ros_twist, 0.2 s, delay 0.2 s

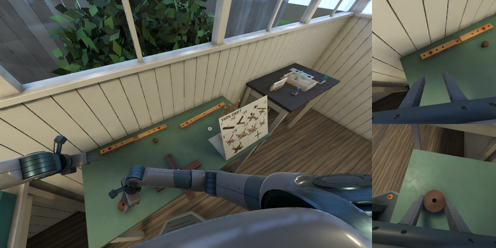R 331 253 21, -14 48 -87, 96 28 0, 55. L 533 358 199, 50 -3 -87, -7 -100 0, 51. Base. Head -16 50. Camera 129 -18 807, 62 -18 -76, -27 -96 0

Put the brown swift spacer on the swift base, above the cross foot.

right_twist: {linear: {x: 0.017, y: -0.047, z: 0.084}, angular: {x: 0.03, y: 0.00, z: -0.13}}
right_gripper: {position: 0.045}
left_twist: {linear: {x: 0.000, y: 0.000, z: 0.000}, angular: {x: 0.00, y: 0.00, z: 0.00}}
left_gripper: {position: 0.051}
cmd_vel: {linear: {x: 0.000, y: 0.000}, angular: {z: 0.00}}
head: {pan: 0.00, tilt: 0.00}
